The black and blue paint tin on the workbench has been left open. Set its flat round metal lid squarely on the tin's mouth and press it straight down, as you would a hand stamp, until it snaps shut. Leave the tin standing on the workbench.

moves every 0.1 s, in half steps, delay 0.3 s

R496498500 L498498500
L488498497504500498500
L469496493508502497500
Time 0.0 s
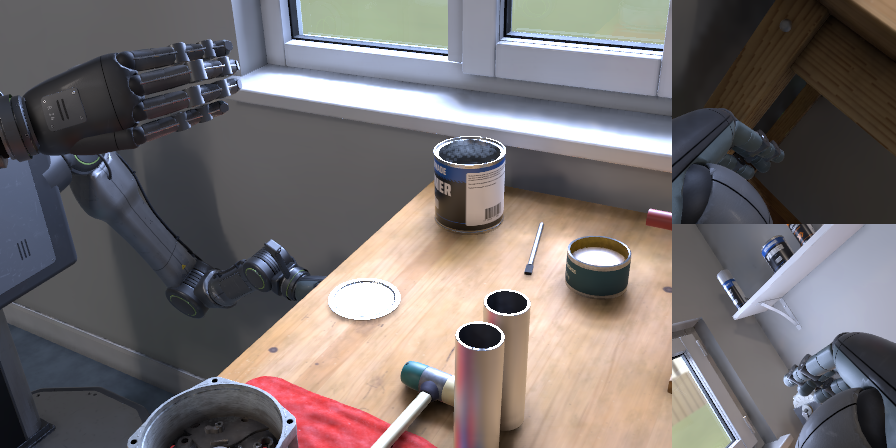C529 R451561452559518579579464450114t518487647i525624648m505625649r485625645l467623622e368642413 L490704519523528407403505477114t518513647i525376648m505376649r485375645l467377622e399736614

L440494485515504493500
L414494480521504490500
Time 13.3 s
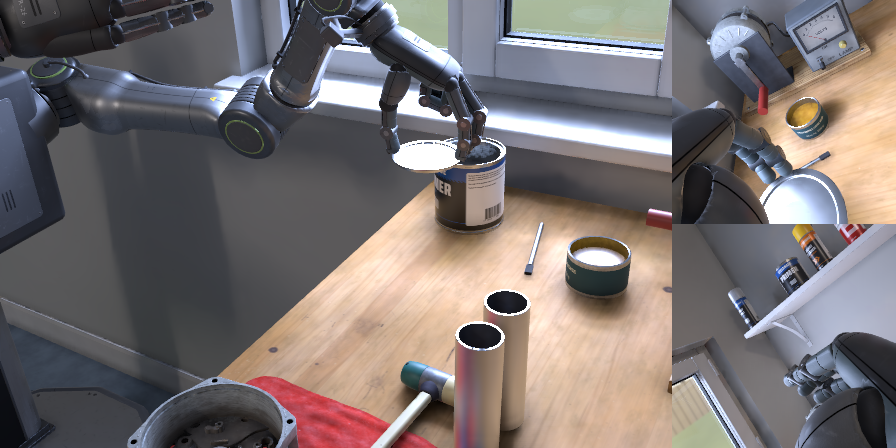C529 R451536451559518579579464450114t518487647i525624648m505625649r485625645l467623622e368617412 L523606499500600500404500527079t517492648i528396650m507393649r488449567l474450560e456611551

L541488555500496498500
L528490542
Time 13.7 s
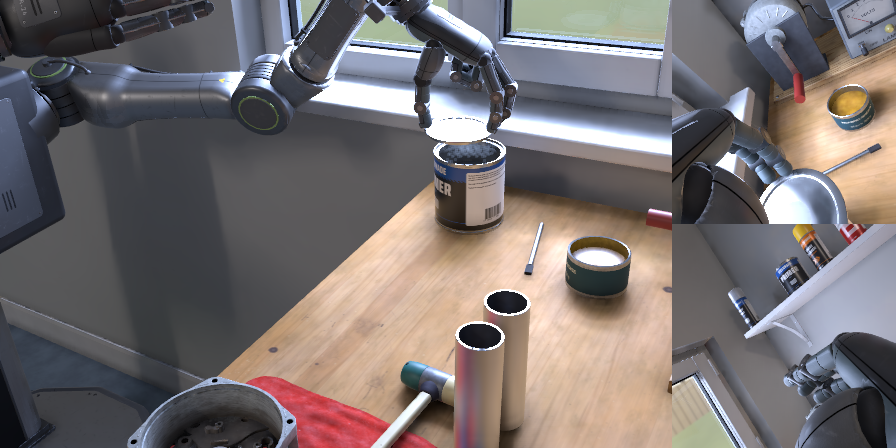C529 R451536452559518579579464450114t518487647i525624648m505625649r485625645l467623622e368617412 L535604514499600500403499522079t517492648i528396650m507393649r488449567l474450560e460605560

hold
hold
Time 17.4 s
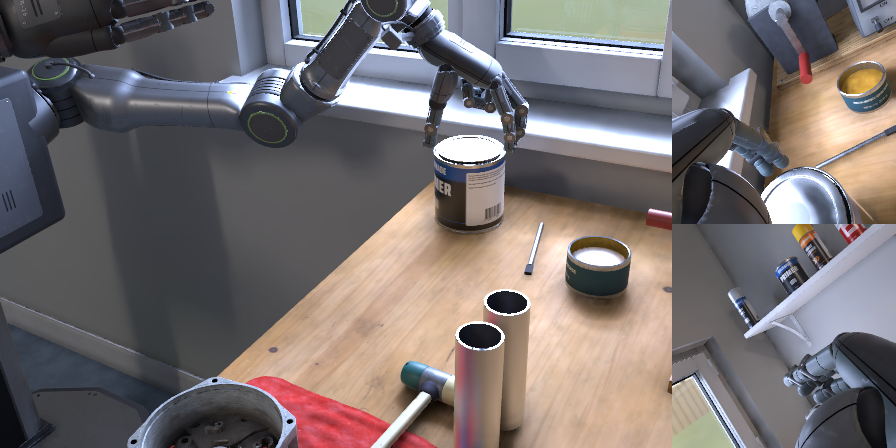C529 R451537451559518579579464450114t518487647i525624648m505625649r485625645l467623622e368617412 L539614519499600500402499521107t517507649i528383650m508381649r488451574l475453568e462614565

L452458484490500473500r500500502
L442470481487500467500t500499500i500501500
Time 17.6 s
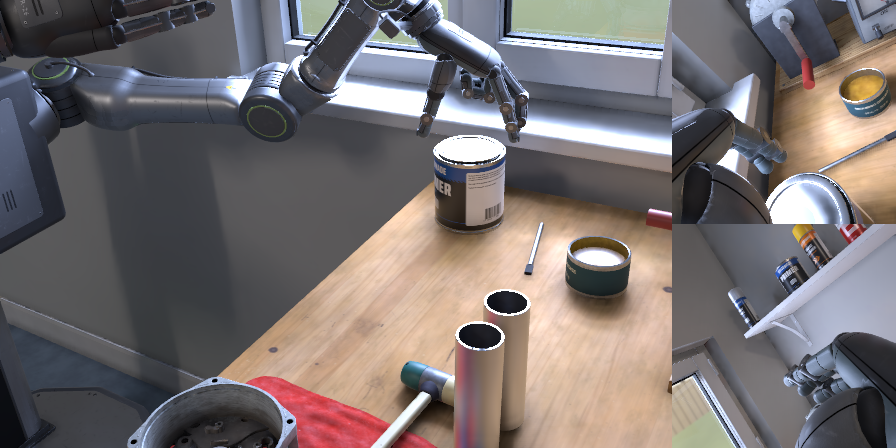C529 R451536452559518579579464450114t518487647i525624648m505625649r485625645l467623622e368617412 L538609518500600500402500521114t518511647i529378649m508380649r488451575l474453570e461611564

L430468476485500463500r500501502
L419464473485500463500
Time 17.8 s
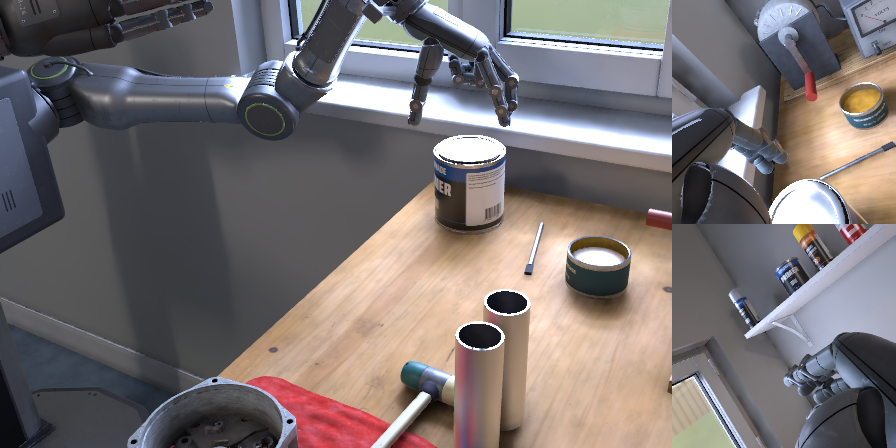C529 R450536452559518579579464450114t518487647i525624648m505625649r485625645l467623622e368617412 L534604517505600498402506521111t518509648i528379649m508380649r488451576l474453571e461610564

L417462471485500465500
L421464473485500467500
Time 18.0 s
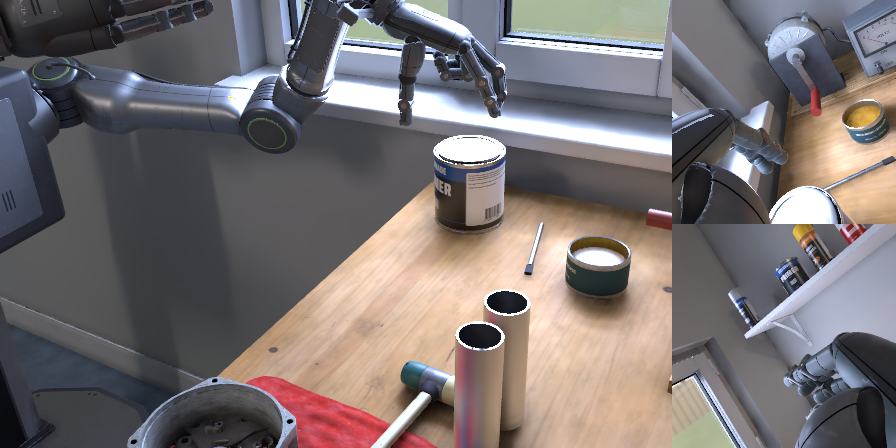C529 R451536452559518579579464450114t518487647i525624648m505625649r485625645l467623622e368617412 L530601515517598494404518520111t518509648i528380650m508380649r488451577l474453571e461617565

L431468474487500471500
L446476479490500479500
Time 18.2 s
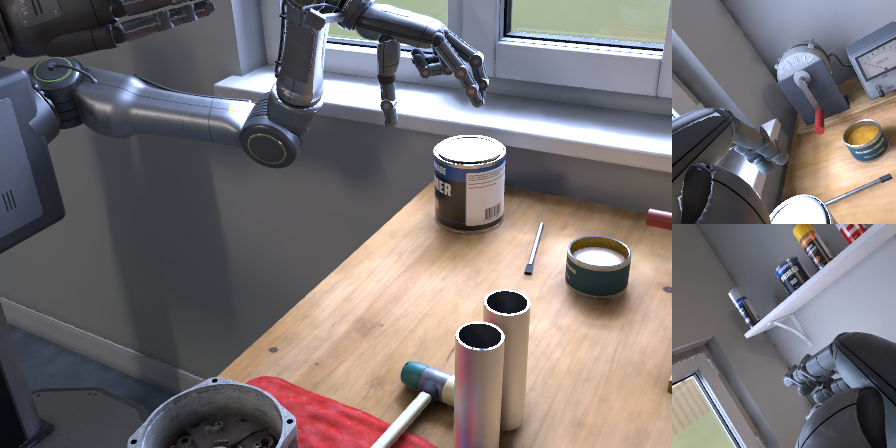C529 R451536452558518579579464450114t518487647i525624648m505625649r485625645l467623622e368617412 L523598512528595489407530519110t518509648i528380649m508380649r488452578l474453571e461623564

L461482485495500484500
L477490492
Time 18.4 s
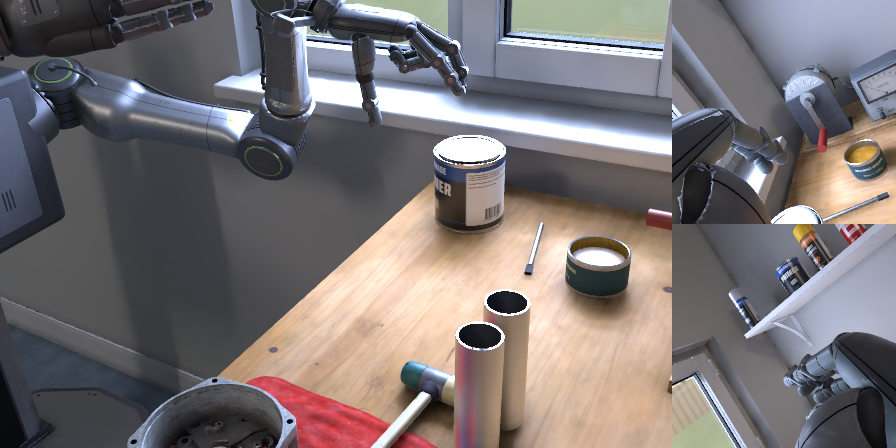C529 R451536452558518579579464450114t518487647i525624648m505625649r485625645l467623622e368617412 L517594510538591484410540517110t518509648i528380649m508380649r488452578l474453571e459628563

hold
hold
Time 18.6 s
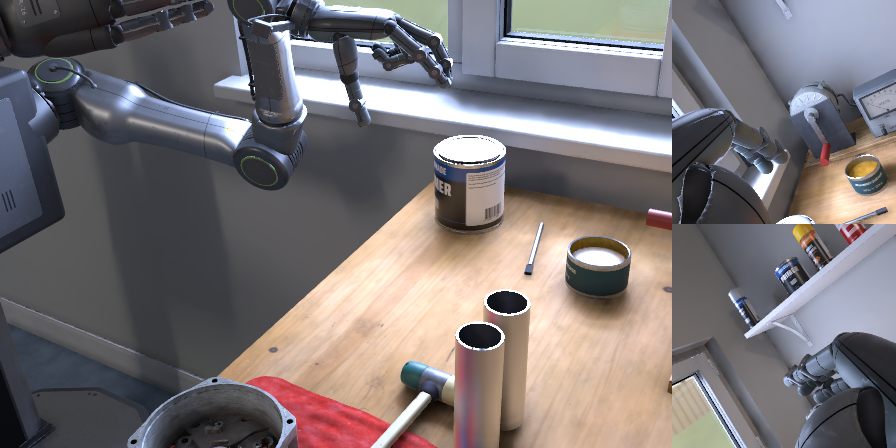C529 R451536451559518579579464450114t518487647i525624648m505625649r485625645l467623622e368617412 L513592508544588481413547516110t518509648i528380649m508380649r488452578l474453571e458632560

hold
hold
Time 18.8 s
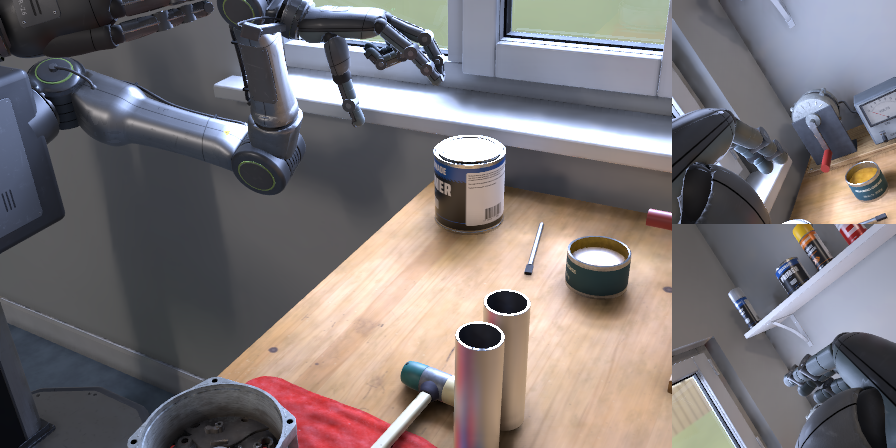C529 R451536451559518579579464450114t518487647i525624648m505625649r485625645l467623622e368617412 L511591507546587481414549516110t518509648i528380649m508380649r488452578l474453571e457633558

hold
hold
L500498500
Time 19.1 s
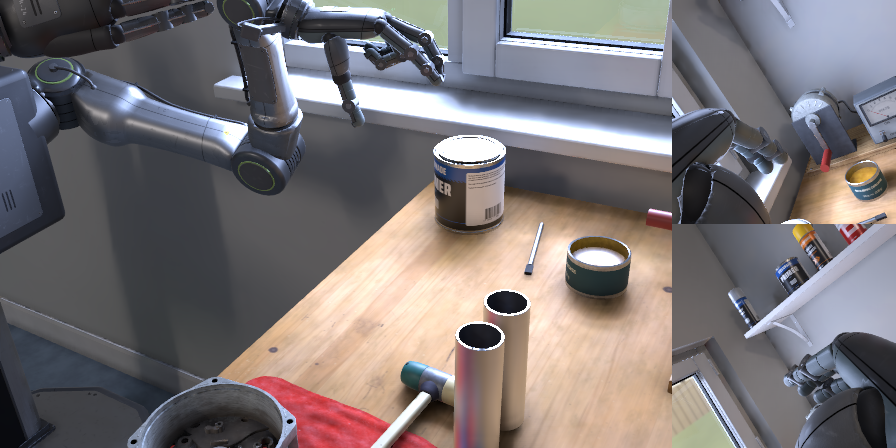C529 R451536452559518579579464450114t518487647i525624648m505625649r485625645l467623622e368617412 L511592507546587481414549516110t518509648i528380649m508380649r488452578l474453571e457633558

hold
hold
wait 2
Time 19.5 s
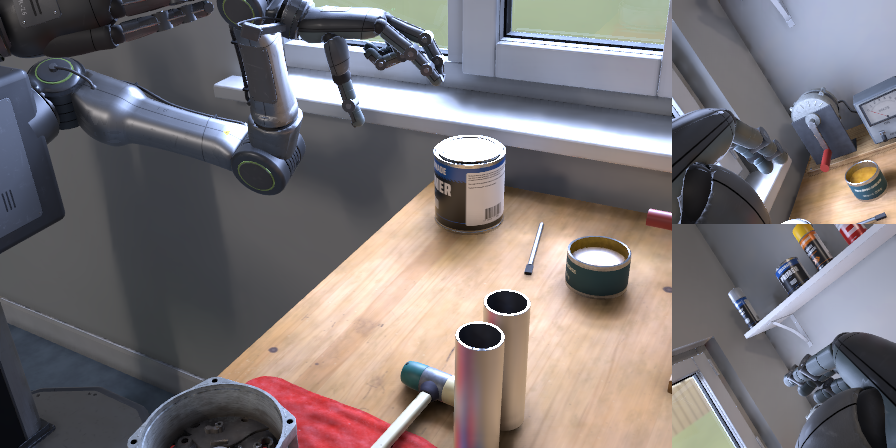C529 R451536452559518579579464450114t518487647i525624648m505625649r485625645l467623622e368617412 L511592507546587481414549516110t518509648i528380649m508380649r488452578l474453571e457633558

hold
hold
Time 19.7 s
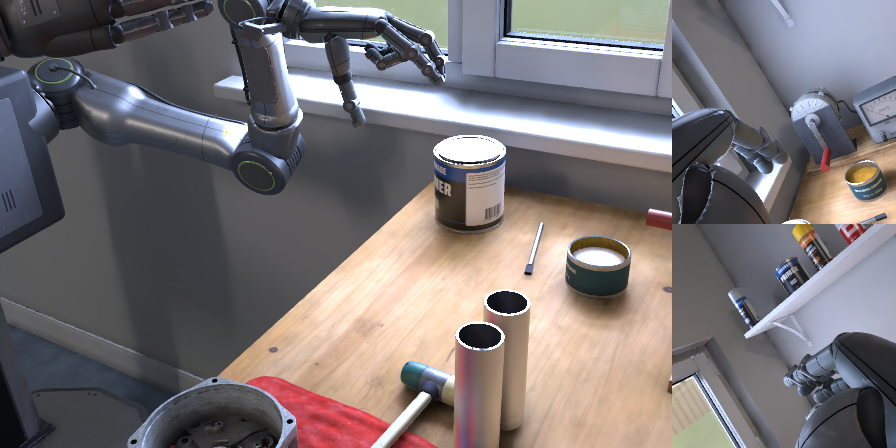C529 R451536452559518579579464450114t518487647i525624648m505625649r485625645l467623622e368617412 L511592507546587481414549516110t518509648i528380649m508380649r488452578l474453571e457633558

hold
hold
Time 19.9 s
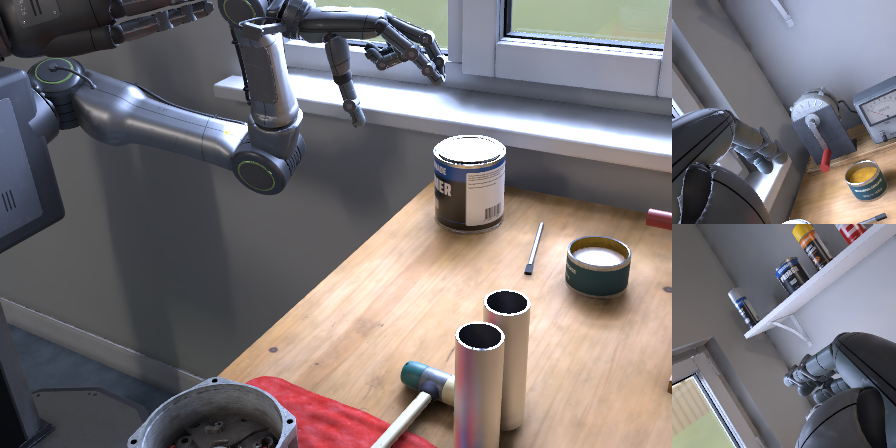C529 R451536452559518579579464450114t518487647i525624648m505625649r485625645l467623622e368617412 L511592507546587481414549516110t518509648i528380649m508380649r488452578l474453571e457633558

hold
hold
